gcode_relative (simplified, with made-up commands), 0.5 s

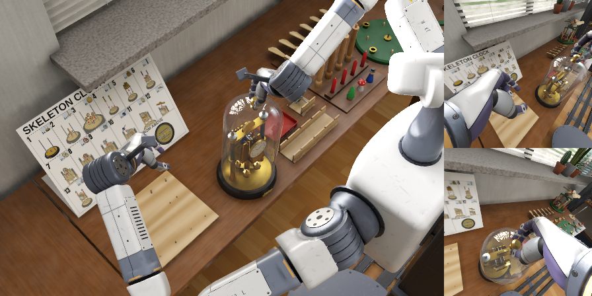R 474 1 357, 19 19 -96, 70 -71 0, 18, tips 14 30 124, 24 62 125, 6 63 125, -10 43 56, -22 42 51. L 505 295 363, -25 -52 -82, -91 42 0, 21, tips 16 -22 124, 15 -72 126, 6 -43 74, -10 -40 66, -21 -39 59. Base. Camera -87 645 1322, 43 -40 -81, -70 -71 -2

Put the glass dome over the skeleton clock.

T1 G91 G1 X2.5 Y-1.3 Z1.0 A0.0 B0.0 C0.0 S3.0
